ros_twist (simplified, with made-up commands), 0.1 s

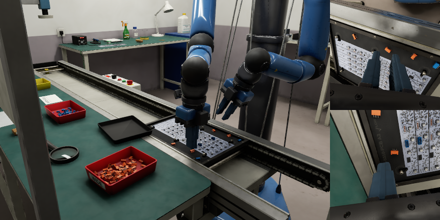R 551 50 824, 0 -1 -100, -97 22 0, 0. L 343 43 853, 3 -43 -90, 18 89 -42, 20. Base. Camera 1154 443 1215, -72 -59 -37, -64 77 0

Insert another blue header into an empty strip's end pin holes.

right_twist: {linear: {x: 0.049, y: 0.061, z: -0.052}, angular: {x: 0.00, y: -0.01, z: 0.10}}
right_gripper: {position: 0.000}
left_twist: {linear: {x: 0.000, y: 0.000, z: 0.000}, angular: {x: 0.00, y: 0.00, z: 0.00}}
left_gripper: {position: 0.020}
cmd_vel: {linear: {x: 0.000, y: 0.000}, angular: {z: 0.00}}
